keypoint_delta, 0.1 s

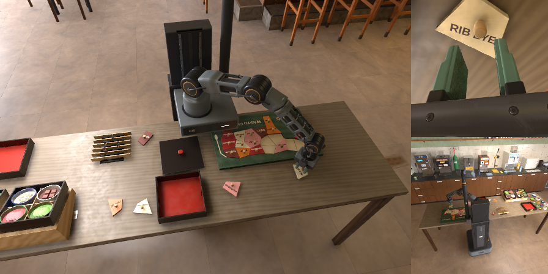R 465 1102 722, 0 100 1, 74 1 -67, 32. Base. Camera 1148, 0 77 64, 100 0 0

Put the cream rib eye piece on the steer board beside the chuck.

R500504499499501499499501499 B500500500
